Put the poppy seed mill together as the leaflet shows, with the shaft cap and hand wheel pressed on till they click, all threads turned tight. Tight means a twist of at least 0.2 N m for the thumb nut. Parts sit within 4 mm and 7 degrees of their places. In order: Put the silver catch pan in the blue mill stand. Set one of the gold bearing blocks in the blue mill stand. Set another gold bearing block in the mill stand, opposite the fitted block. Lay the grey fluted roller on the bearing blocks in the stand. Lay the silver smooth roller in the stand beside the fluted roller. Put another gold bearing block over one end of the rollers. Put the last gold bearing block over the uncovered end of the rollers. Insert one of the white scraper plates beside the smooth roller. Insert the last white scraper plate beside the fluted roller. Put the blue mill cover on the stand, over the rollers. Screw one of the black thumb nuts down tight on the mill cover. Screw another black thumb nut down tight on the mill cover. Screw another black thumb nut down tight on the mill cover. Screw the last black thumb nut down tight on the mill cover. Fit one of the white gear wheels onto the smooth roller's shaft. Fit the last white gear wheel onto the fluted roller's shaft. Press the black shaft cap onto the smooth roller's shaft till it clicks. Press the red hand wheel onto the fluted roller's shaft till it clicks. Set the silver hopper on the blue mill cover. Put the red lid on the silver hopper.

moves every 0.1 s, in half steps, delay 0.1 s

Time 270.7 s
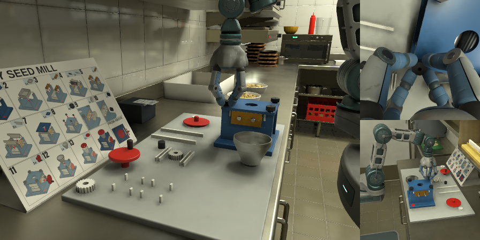C516 R534545458500600500548500412019t500481656i518500657m500519657r480500657e601461440

R501502498500618500500i472503483r527503484
R501502498500618500500i472503483r527503484
R499502497500618500500i472503483r527503484
R499502497498618499500i472503483r527503484e496502502
R499502497498618499500i472503483r527503484
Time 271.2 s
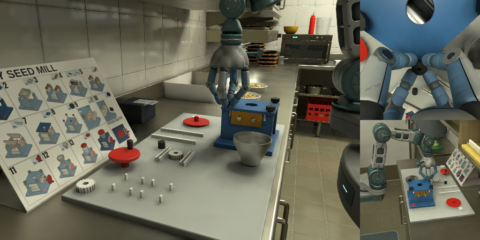C516 R534545458499600500435500424019t500481656i518500657m500519657r480500657e601460439

R499502497500616500500i472503483r527504484
R498502499500616500500i472504483r528504484
R498502499498618499500i472504483r528504484
R498502499498618499500i472504482r527504483
R498502499500618500500i472504483r528504483
